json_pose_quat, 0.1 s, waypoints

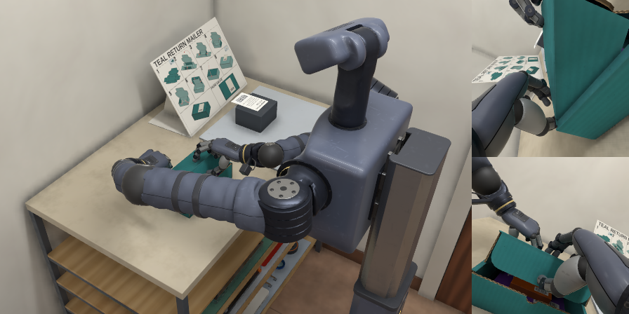R 495 -79 941, 58 23 -78, 81 -3 59, 40, tips 17 21 124, 24 75 125, 6 76 125, -10 40 61, -21 40 56. L 633 -28 871, 30 -35 -89, 17 94 -31, 23, tips 15 -28 125, 23 -66 125, 6 -66 125, -10 -40 66, -21 -39 60. Base. Camera -250 897 1980, 42 -65 -64, -84 -54 0
{"right": {"position": [0.495, -0.079, 0.941], "rotation": [0.138, 0.652, 0.682, 0.301], "gripper": 0.040, "thumb": [0.017, 0.021, 0.124], "index": [0.024, 0.075, 0.125], "middle": [0.006, 0.076, 0.125], "ring": [-0.010, 0.040, 0.061], "little": [-0.021, 0.040, 0.056]}, "left": {"position": [0.633, -0.028, 0.871], "rotation": [0.165, 0.058, 0.970, -0.168], "gripper": 0.023, "thumb": [0.015, -0.028, 0.125], "index": [0.023, -0.066, 0.125], "middle": [0.006, -0.066, 0.125], "ring": [-0.010, -0.040, 0.066], "little": [-0.021, -0.039, 0.060]}, "base": [0.000, 0.000, 0.000]}

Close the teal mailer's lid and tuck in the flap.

{"right": {"position": [0.491, -0.078, 0.926], "rotation": [0.186, 0.630, 0.672, 0.344], "thumb": [0.015, 0.021, 0.123], "little": [-0.021, 0.040, 0.055]}, "left": {"position": [0.633, -0.028, 0.870], "rotation": [0.165, 0.058, 0.970, -0.169], "gripper": 0.024, "thumb": [0.014, -0.028, 0.125], "index": [0.024, -0.066, 0.125]}}
